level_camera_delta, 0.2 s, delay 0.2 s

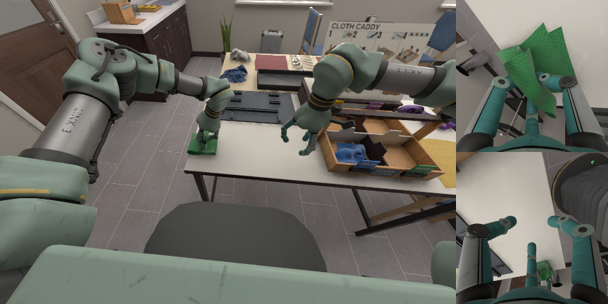R 235 390 341, 0 100 0, -82 0 -57, 59, tips 0 -38 147, 33 19 147, -32 18 147. L -110 495 453, -36 93 1, 93 36 -4, 0, tips 0 11 144, 5 -2 142, -6 -3 143. Base. Head 5 52. Camera 530, 0 79 61, 100 0 0

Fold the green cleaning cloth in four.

R500500500500500500501t500500500i499499500m500500500 L504500500500500488522t500508503i512492505m489494504 B500500500
